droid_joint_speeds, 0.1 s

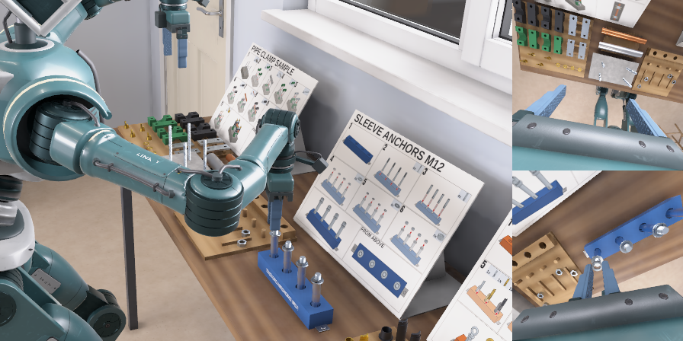R joints 74 55 -74 105 -98 95 -116, 449 -260 877, -1 0 -100, -27 -96 0, 18. L joints 116 55 -87 106 -69 108 -125, 402 253 1089, 0 0 -100, 0 -100 0, 110. Torso joints 335. Base. Camera -84 -1330 1547, 38 82 -42, 92 -40 4

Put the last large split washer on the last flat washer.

[-0.04, 0.00, -0.02, 0.01, -0.03, -0.04, 0.01, 1.00, 0.00, 0.00, 0.00, 0.00, 0.00, 0.00, 0.00, 0.00, 0.000, 0.000, 0.000, 0.00]
